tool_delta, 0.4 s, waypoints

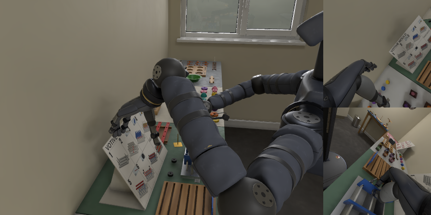R 174 722 1061, -7 100 -7, -16 -8 -98, 0, tips 16 37 124, 16 54 126, 6 44 69, -10 41 62, -21 39 56. L -66 386 671, 0 100 0, 85 0 -52, 96, tips 15 12 123, 21 -106 124, 4 -106 125, -13 -107 122, -28 -104 102. Base. Camera 813, 0 41 91, 100 1 0

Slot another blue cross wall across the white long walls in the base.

R500500503t500504499i501497499m500500501r500500500l500500500 L500500500
